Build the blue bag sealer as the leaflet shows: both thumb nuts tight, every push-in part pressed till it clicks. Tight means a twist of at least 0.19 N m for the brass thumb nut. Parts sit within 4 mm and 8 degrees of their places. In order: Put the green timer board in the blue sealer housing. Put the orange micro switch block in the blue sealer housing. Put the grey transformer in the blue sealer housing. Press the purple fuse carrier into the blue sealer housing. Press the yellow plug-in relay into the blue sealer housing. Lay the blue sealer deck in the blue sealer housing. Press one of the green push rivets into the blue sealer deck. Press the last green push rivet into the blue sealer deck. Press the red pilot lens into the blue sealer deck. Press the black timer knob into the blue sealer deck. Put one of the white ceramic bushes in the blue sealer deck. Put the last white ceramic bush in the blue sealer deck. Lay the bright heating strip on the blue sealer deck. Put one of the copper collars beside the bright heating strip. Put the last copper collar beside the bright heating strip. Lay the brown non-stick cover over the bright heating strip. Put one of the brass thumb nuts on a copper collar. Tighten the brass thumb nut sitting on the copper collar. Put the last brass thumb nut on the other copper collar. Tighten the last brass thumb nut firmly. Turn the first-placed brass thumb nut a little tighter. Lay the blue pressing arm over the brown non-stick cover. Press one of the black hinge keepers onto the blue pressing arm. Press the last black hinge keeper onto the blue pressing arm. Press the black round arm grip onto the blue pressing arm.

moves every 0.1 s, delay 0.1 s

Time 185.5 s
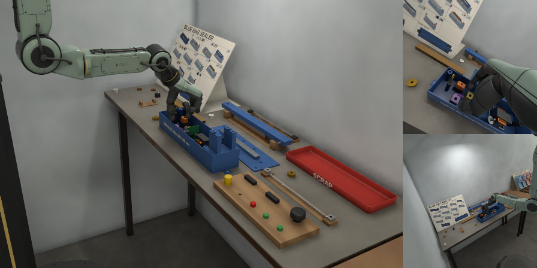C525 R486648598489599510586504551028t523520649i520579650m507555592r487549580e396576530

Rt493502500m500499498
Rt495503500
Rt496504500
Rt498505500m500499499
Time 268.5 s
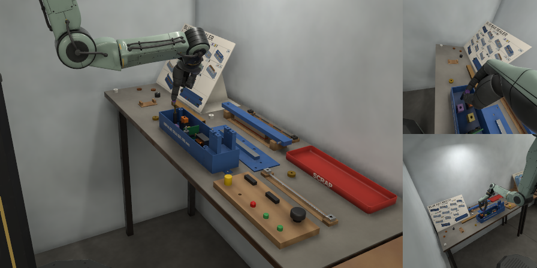C525 R480632602469595504512500599000t519543648i522570650m508554576r487552568e419574540

R501528498
R500526499
R500521500
R500514500
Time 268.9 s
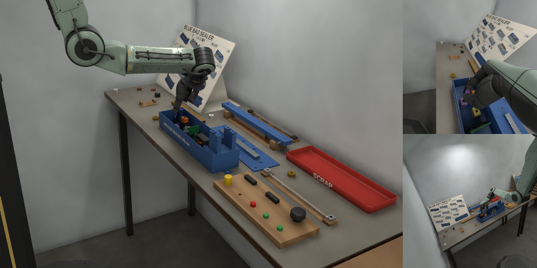C525 R481644601464593504513500599000t519543648i522570650m508554576r487552568e423573541

R500508500
Rt502506498i500494498r500500499
Rt502503499i500497499
Rm500500502r500499501
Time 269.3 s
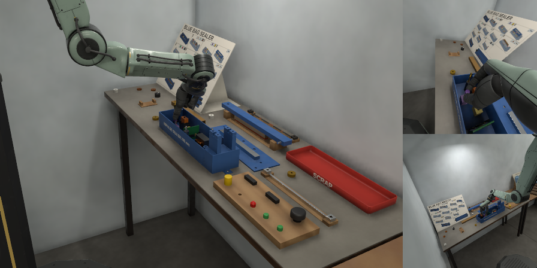C525 R481648601464593504513500599000t519543648i522570650m508554576r487552568e424573541

Rm500499502r500499502
Rm500499503r500499503
hold
hold
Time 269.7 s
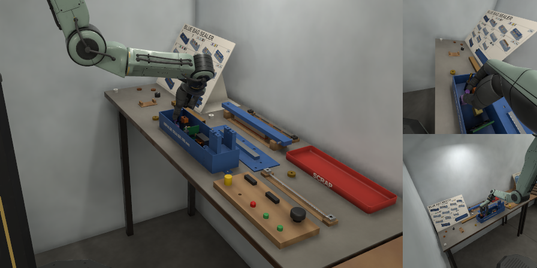C525 R481648601464593504513501599001t520542648i522571650m508553578r487551569e424573541

R500502500500500501500
R500503500
R500504500501500501500
R500504500
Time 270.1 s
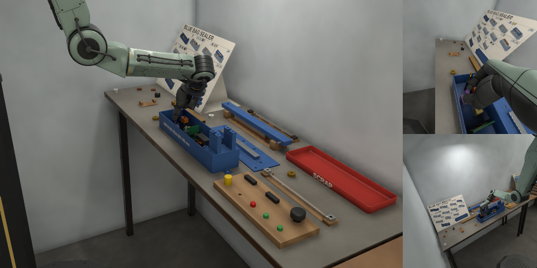C525 R481649601464593504513501599001t520542648i522571650m508553579r487551570e425573541

R500503500
R500502500
R500502500
R500502500
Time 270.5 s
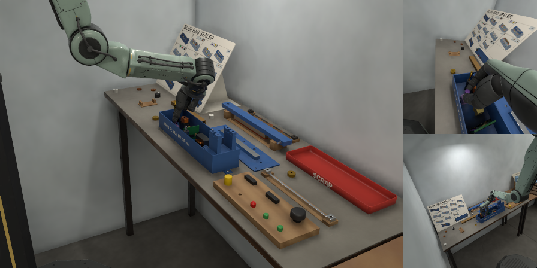C525 R481650601463593505513500599001t520542648i522571650m508553579r487551570e425572541

R500502500t499504499r500500501
R500502500i500495499
R500502500t500505499i501494498r500500499
Rt500506499i501493498m500501498
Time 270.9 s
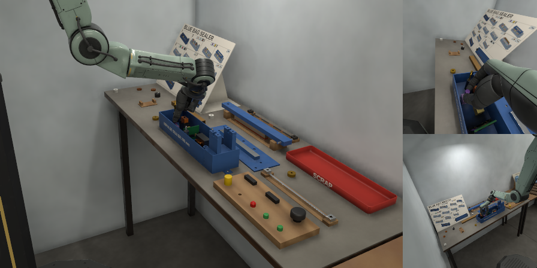C525 R481651601463593505513500599001t520542648i521571650m508553579r487551571e426572541

Rt500508498i501492497r500501497
Rt500509498i501491498m500501497
Rt500510497i501490497
hold
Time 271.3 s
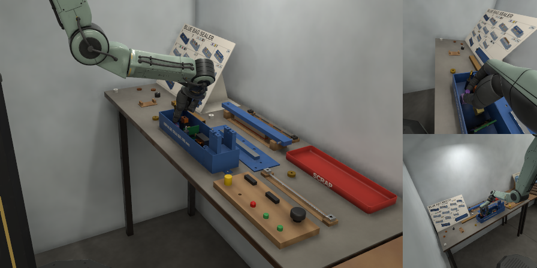C525 R481651601463593505513500599001t520542648i521570649m508554577r487551568e426572541

hold
R499500500
R499499500
R499499500
Rt501506498i501494498r500500499
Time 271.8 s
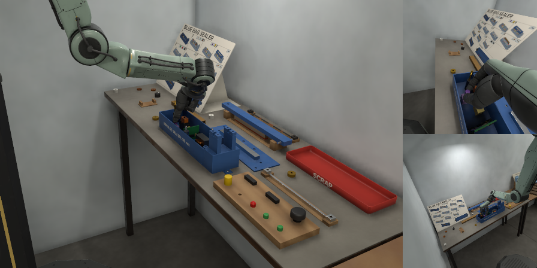C525 R481650601463593505513500599000t519543648i521570650m508554576r487552568e425572541

R499501499t501503499i501497499r499500500
Rm500499502r500499501
R500502500r500499502
R500503500t501505499i500495499
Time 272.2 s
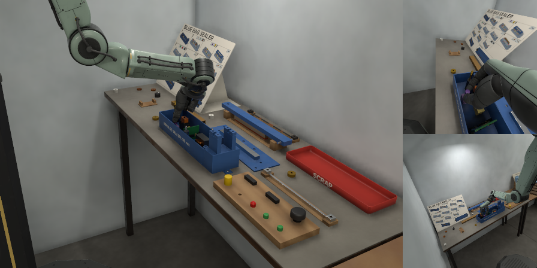C525 R481650601463593505513500599001t519542648i522571650m508554576r486551568e425572541

Rt501506498i501494498
Rt501507498i501492498m500501499r500501499
Rt501508498i501491497
Rt501509498i501490497m500501498
Rr500500499
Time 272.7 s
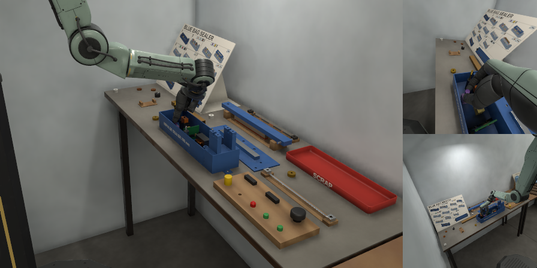C525 R481651601463593505513500599001t520543648i522570650m508554577r486551568e425572541

Rt501510497
hold
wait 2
R500502500
hold
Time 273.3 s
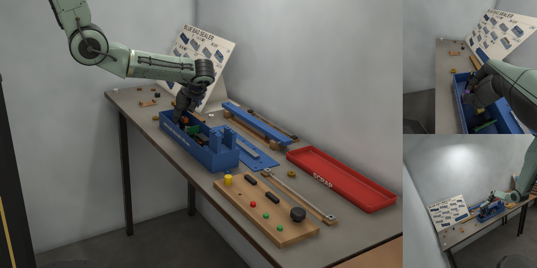C525 R481651601463593505513500599000t520543648i522570650m508554576r486551568e425572541

R500503500
hold
hold
hold
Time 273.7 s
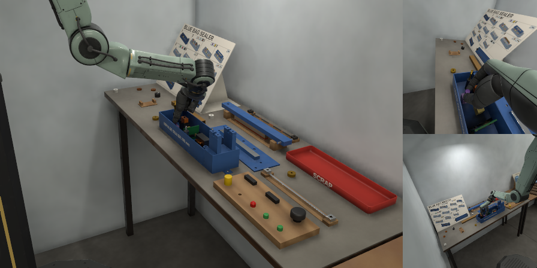C525 R481651601463593505513500599000t520543648i522570650m508554576r486551568e426572541

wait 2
R499502500t501515495i502484494
Rt502520493i504480492
Ri504479492
hold
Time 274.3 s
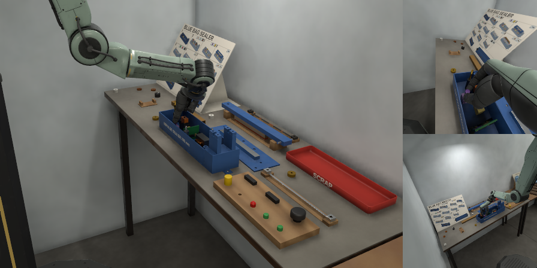C525 R481651601463593505513500599000t519543648i522570650m508554576r486551568e426572541

Rt503520493
hold
hold
R499502500
R499503500
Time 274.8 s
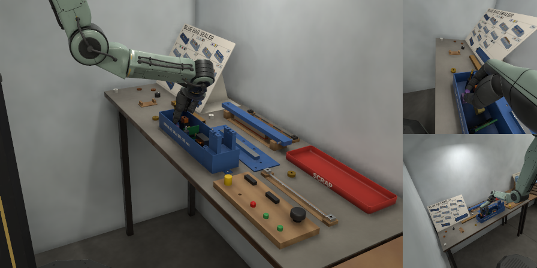C525 R481651601463593505513500599000t519543648i523570650m508554576r486551568e426572541

R500504500
hold
hold
hold
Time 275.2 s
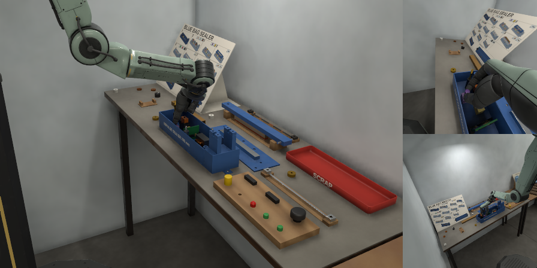C525 R481652601463593505513500599000t519544648i523570650m508554576r486551568e426572541

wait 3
R499504500
Rt504520493
R499505501
R499506501
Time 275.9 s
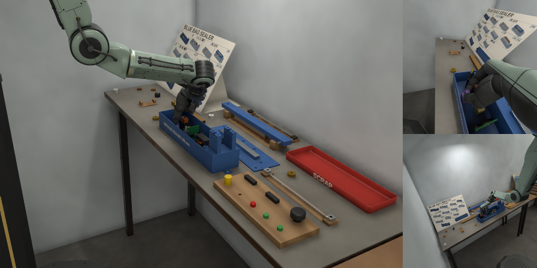C525 R481652601463593505513500599000t519543648i523570650m508554576r486551568e426572541

R499506500
R498506500
R498506500
hold
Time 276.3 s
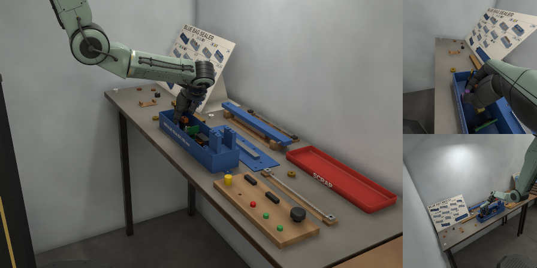C525 R481652601463593505513500599000t520543648i523570650m508554576r486551568e426572541

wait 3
Rt504524491i503477490
Rt504525490i503476489
R498506500
R498507500t504525490
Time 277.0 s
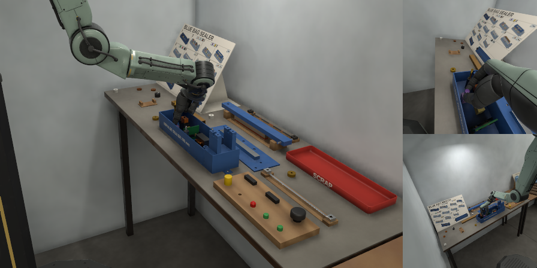C525 R481652601463593505513500599000t520544648i523569649m508554576r486551568e426572541

hold
R499505500
R498506500
hold
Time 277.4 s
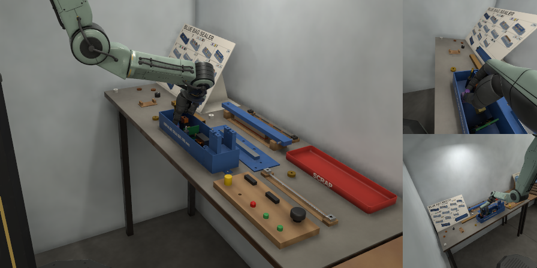C525 R481653601463593505513500599000t520544648i522569649m508554576r486551568e427572542

hold
hold
R498506500
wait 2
R498507501
hold
R498508500
R498509500
Rt502525490i504476490
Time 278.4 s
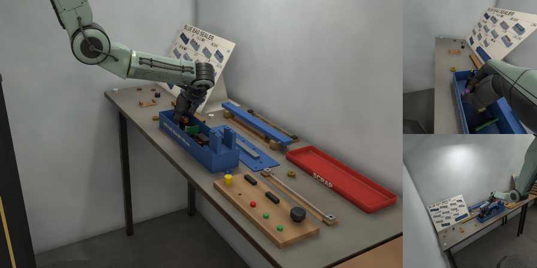C525 R481653601463593505513499599000t521544648i522569649m508554576r486551568e427572542

hold
hold
R497506500
R497504500
R498503501
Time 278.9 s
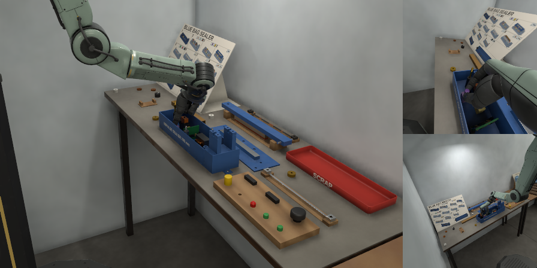C525 R481653601463593505513500599000t521544648i524570649m508554576r486551568e427572542

R498501501
R499499500
R499498500i502475489
R500498501
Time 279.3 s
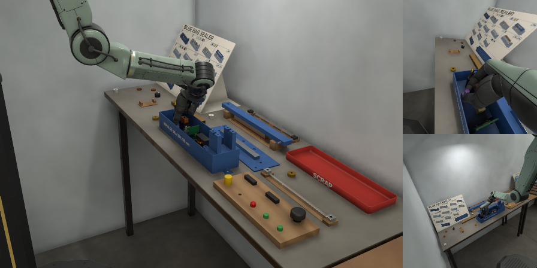C525 R481653600463593505513500599000t520544648i524570650m508554576r486551568e426572541

hold
Rt508523491
hold
Rt509518493i490484492
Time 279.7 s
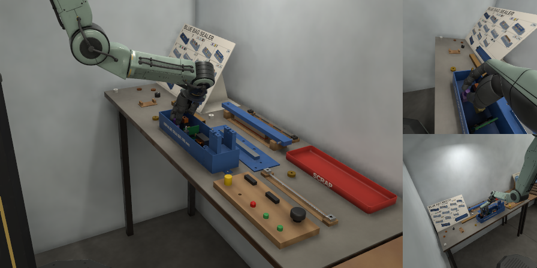C525 R481653600463593504513500599000t513550645i536564648m508554576r486551568e426572541

hold
Ri492482491
Rt515518494i499479490
Rt513515496i501484493
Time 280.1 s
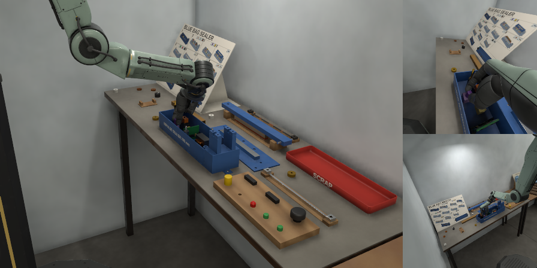C525 R480652601463593505513500599000t506548645i525566649m508554576r486551568e426572541

Rt505506499i500495498
Rt499500499i499501500
R501500501500500500500i499501500
Rt501500500i500501500
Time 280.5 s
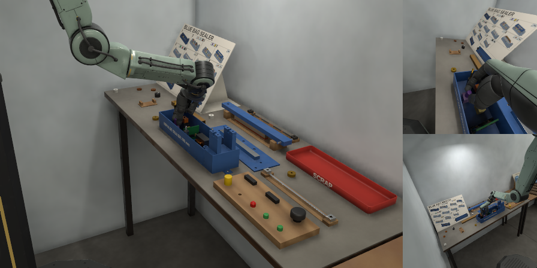C525 R480652601463593505513500599000t506547645i526567649m508554576r486551568e426572541

Rt501500500i499501500
R501500500t501498500i499503500
Rt505491501i499508500m500499504r500499503
Rt510489503i498510501m500498508r500498507
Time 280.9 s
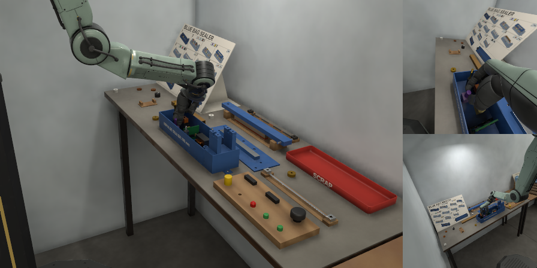C525 R481653601463593505513500599000t506545645i525570649m508554576r486551568e426572542

Rt510491504i496509501m500498509r500497508
Rt507496503i496503501m500499508r500498508
Rt504499501i497499500m500500506
Rm500500503r500500503
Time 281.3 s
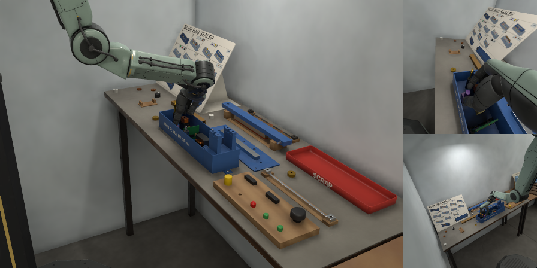C525 R481652601463593505513500599012t517535649i521579650m508552586r487548577e426572542

Rm499501502r500500502
Rt501499500
R499500500
Rm500500501
hold
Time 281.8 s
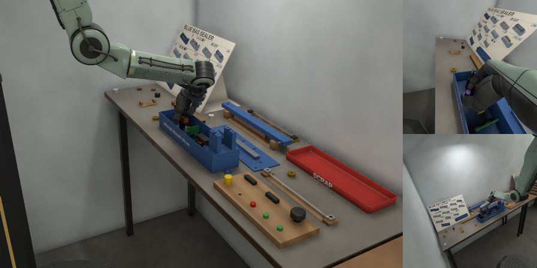C525 R481653601463593505513500599012t519535649i521578650m508553589r486548580e426572541

hold
R500496500
R500493500
R500491500
R500492500
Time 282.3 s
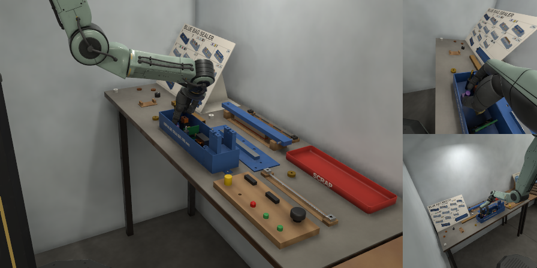C525 R481651601463593505513500599012t519534649i521578650m508552589r486548580e425572541

R500495500
hold
hold
hold
hold
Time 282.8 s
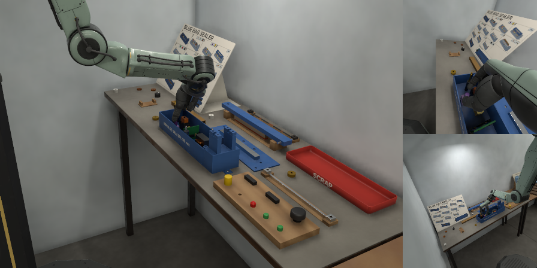C525 R481649601463593505513500599012t519534649i521578650m508552589r486548580e425573541

R498498499501504494500t500503500i500496500
R497496499501507489500t500502500i500498500
R495495499501508488500t501506499i501494499m500500498r500501499
R496495499501507489500t500501500i500498500m500500501r500501500
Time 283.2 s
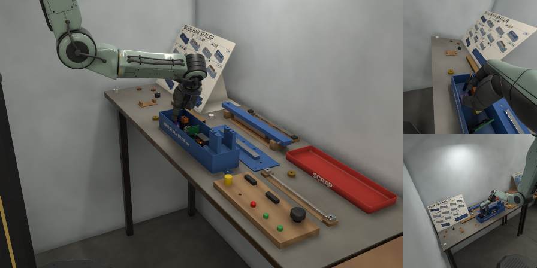C525 R480648601473596508519497598008t519536649i521575650m508552589r486548580e418574539

R498497499500505492500t500501500i500498500m500500501
R500499500500503495500t500504499i500495499m500500499r500500499
R500500500t500501500i500499500m500501500r500499500
Rt500502499i500497499m500500499
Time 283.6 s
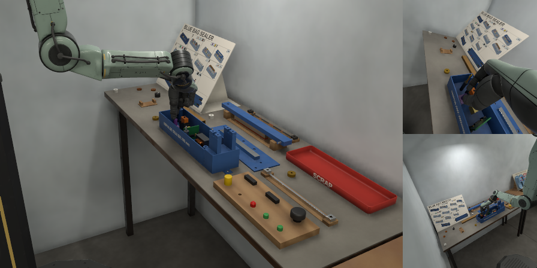C525 R480646600484598510526495597003t520540648i521571650m508552589r486549579e407576535

Rt500499501i500503501m500500501r500500501
Rt500499501i500500501
Rt500502501i500498501
Rt500504500i500495500
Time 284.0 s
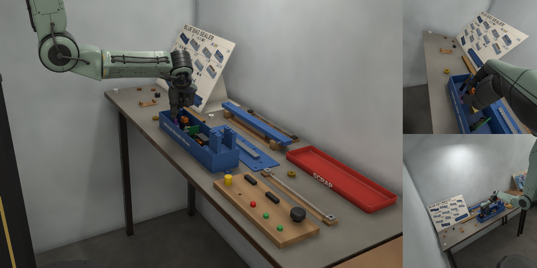C525 R480646600484598510525494597004t520539649i521572651m508552589r486549580e407576535

Rt500505500i501493500
Rt500505500i501494500
Rt500504500i501494500
Rt500504500
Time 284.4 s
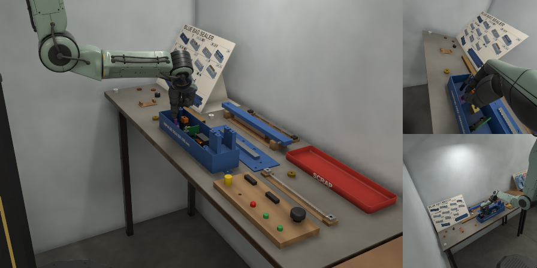C525 R480646600484598510525494597000t520545649i522565651m508552589r486549580e407576535

R500501500t500505500
Rt500502499i500497499
Rt500505499i500497499m500500498r500500498
Rt500504498
Rt500505499m500500497r500500497
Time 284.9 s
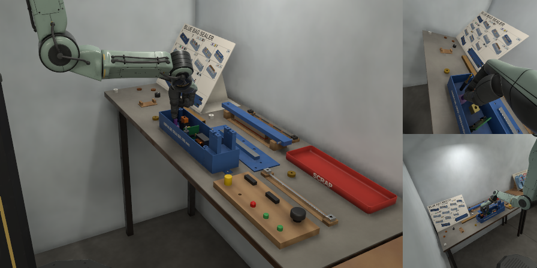C525 R480647600484598510525494597000t520546649i523561650m508553589r486549579e407576535

R500501500t500504499i500499500
R500503500i500498500r500500499
R500504500t500505498
R500504500t501505499i501496499m500500499r500500499
R500503500t500504499i500498499m500500498
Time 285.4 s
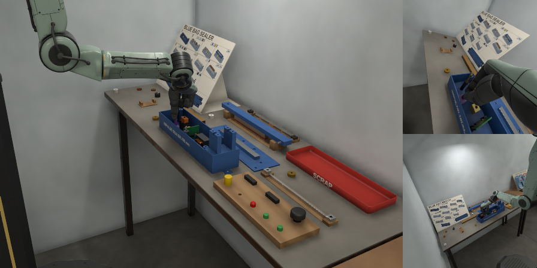C525 R480648600484598510525494597000t519547649i522562650m508553586r486549577e407576535

R500503500t500504499i500497499
R500503500t500503499i500498500
R499502500i501500500m500500501r500500501
R499503500t501510497i502493498
